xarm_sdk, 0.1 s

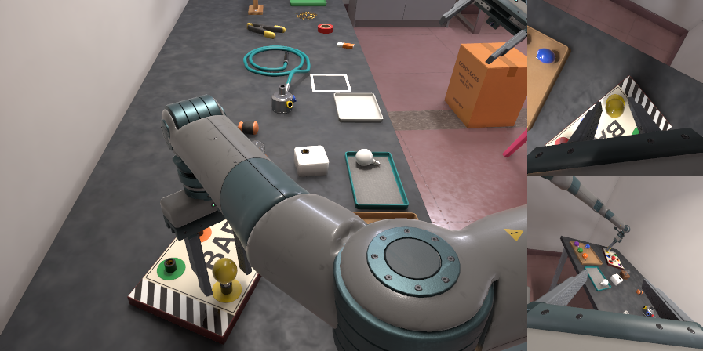R 603 -105 253, 0 97 -26, 91 11 41, 128. L 520 625 64, -18 2 -98, 5 100 1, 62. Camera 151 827 603, 62 -47 -63, -61 -79 -1
right.set_servo_cartesian([603.1, -105.4, 253.4, 122.5, -61.3, 150.6])
right.set_gripper_position(850)
left.set_servo_cartesian([519.9, 624.6, 64.1, 179.7, -10.5, 176.9])
left.set_gripper_position(409)

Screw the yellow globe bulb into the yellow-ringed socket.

right.set_servo_cartesian([603.4, -105.3, 253.2, 122.3, -61.2, 150.8])
left.set_servo_cartesian([520.5, 624.0, 64.0, 179.7, -6.7, 208.4])
